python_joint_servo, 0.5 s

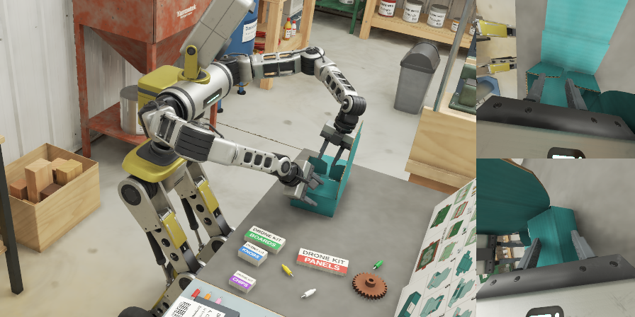R joints 113 39 -128 109 -97 15 -97, 508 -51 71, 44 62 -65, 7 -74 -67, 60. L joints 104 33 -108 81 -63 86 -43, 474 153 71, -20 -13 -97, 98 4 -21, 39. Torso joints 344. Base. Camera 842 -1420 1020, -34 78 -53, 89 45 9
right.servo_j([1.980, 0.681, -2.237, 1.900, -1.695, 0.254, -1.692])
right.gripper.move(0.060)
left.servo_j([1.824, 0.581, -1.881, 1.420, -1.098, 1.497, -0.754])
left.gripper.move(0.039)
torso.move(0.344)
base.move(0.000, 0.000, 0.000)

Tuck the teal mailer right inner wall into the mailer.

right.servo_j([2.042, 0.465, -2.212, 1.914, -1.968, 0.620, -1.391])
left.servo_j([1.806, 0.580, -1.891, 1.420, -1.110, 1.480, -0.757])
left.gripper.move(0.040)
torso.move(0.345)
